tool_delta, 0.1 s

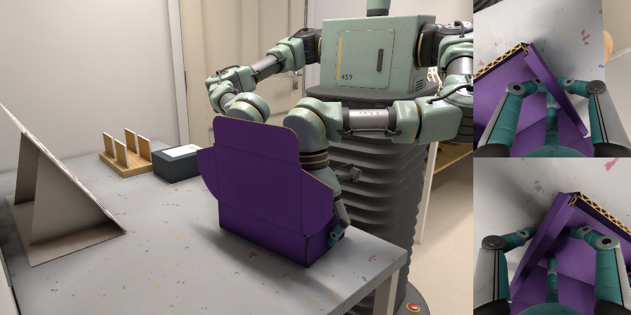R 22 398 739, 1 100 -1, 74 -2 -67, 64, tips 0 -40 147, 35 20 146, -35 20 147. L 162 392 609, 13 98 -18, 72 -21 -66, 5, tips 0 18 144, 6 -4 140, -6 -4 140. Base. Camera 416, -1 33 94, 100 3 0

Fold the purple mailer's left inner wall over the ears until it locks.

R501498513502500501506t500500499i502509502m497499502 L499495505501501500550t500521502i527485507m473485507 B500500500
